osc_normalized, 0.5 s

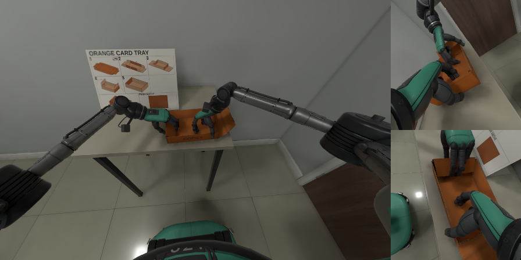R 502 -94 31, -33 -8 -94, 66 69 -29, 75, tips 16 2 125, 24 92 125, 6 93 125, -10 40 66, -21 39 60. L 537 63 27, 3 -30 -95, -5 95 -30, 42, tips 15 -19 124, 24 -75 125, 7 -76 125, -10 -41 62, -22 -39 60. Camera 131 -9 491, 65 -8 -76, -10 -99 1

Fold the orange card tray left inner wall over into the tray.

[0.005, 0.003, 0.002, 0.002, 0.021, 0.013, -0.68, -0.006, 0.000, 0.000, 0.000, 0.000, 0.000, 0.002, -0.006, -0.001, 0.000, 0.000, 0.000, 0.000, 0.000, 0.000, 0.003, -0.017, -0.004, 0.094, 0.003, -0.007, 0.55, 0.001, -0.053, -0.007, -0.011, 0.014, -0.005, 0.000, 0.020, 0.000, 0.000, 0.000, -0.039, -0.003, 0.001, -0.011]
